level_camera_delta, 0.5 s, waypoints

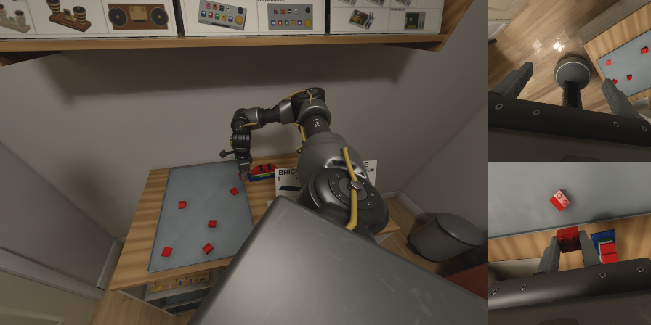R -10 575 560, 0 100 0, -24 0 97, 30. L -544 206 76, 0 100 0, 58 0 81, 110. Base. Head -54 41. Camera 689, 0 66 75, 100 0 0

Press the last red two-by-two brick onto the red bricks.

R603500589501500500470 L500500500 B500500500 E501500
